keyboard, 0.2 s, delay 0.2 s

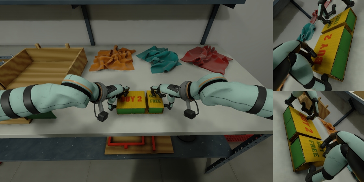R 88 375 323, -25 96 15, -69 -28 66, 31, tips 13 9 91, 13 69 91, 5 36 63. L -61 374 319, 12 98 18, -62 22 -76, 31, tips 13 -9 91, 13 -69 92, 5 -37 63. Base. Head 0 26. Camera 404, 0 70 71, 100 0 0

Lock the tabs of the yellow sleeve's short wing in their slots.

R> f2 x1 L> x2 thumb 0 0 -1
